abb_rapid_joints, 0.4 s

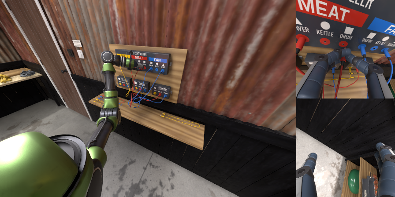R joints 6 -40 132 18 -63 27, 383 -244 738, 85 -24 -47, 23 -63 74, 126, tips 0 -75 146, 12 74 147, -12 74 147. L joints 34 65 83 82 -100 86, 735 420 1286, 85 -23 -47, -14 -97 22, 0, tips 0 7 142, 12 3 142, -12 -13 147. Torso joints 491. Base. Head 27 34. Camera 111 42 1515, 73 38 -57, 46 -89 0
T_ROB_R: MoveAbsJ [6.2,-40.5,132.1,17.8,-62.9,27.2], vmax, fine, tool0;
T_ROB_R: g_MoveTo 126.1;
T_ROB_R: Set_thumb [0.0,-74.9,145.6];
T_ROB_R: Set_index [11.5,73.7,146.7];
T_ROB_R: Set_middle [-11.5,73.7,146.7];
T_ROB_L: MoveAbsJ [33.9,64.6,83.5,82.0,-99.8,86.3], vmax, fine, tool0;
T_ROB_L: g_MoveTo 0.0;
T_ROB_L: Set_thumb [0.0,7.1,142.3];
T_ROB_L: Set_index [11.5,3.0,141.7];
T_ROB_L: Set_middle [-11.5,-12.6,146.9];
Set_torso [490.9];
Set_base [0.0,0.0,0.0];
Set_head [27.4,34.4];

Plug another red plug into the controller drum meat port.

T_ROB_R: Set_thumb [0.0,-74.8,145.6];
T_ROB_R: Set_index [11.5,73.6,146.8];
T_ROB_R: Set_middle [-11.5,73.6,146.8];
T_ROB_L: MoveAbsJ [33.8,64.6,83.8,81.9,-99.8,86.6], vmax, fine, tool0;
T_ROB_L: Set_thumb [0.0,-16.4,127.6];
T_ROB_L: Set_index [11.5,13.9,134.5];
T_ROB_L: Set_middle [-11.5,13.7,133.8];
